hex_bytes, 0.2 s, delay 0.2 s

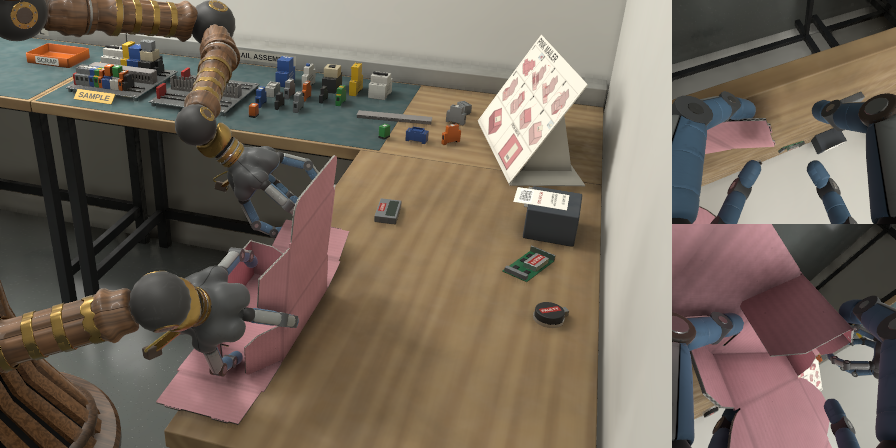R -140 783 1086, 29 60 75, 12 -80 59, 141, tips 0 -72 179, 90 0 179, 0 89 179, -88 0 179. L -57 786 1470, 74 68 4, -23 19 96, 90, tips 0 55 179, 56 0 179, 0 -55 179, -55 0 179. Base. Camera 1707, 1 49 87, 100 -2 0

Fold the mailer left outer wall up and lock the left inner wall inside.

8008038038008008002FA80080080080080080080080080080080080079574E7528D18FA6C289B8008008007F48037F58008008008008008007FF7FF7FD
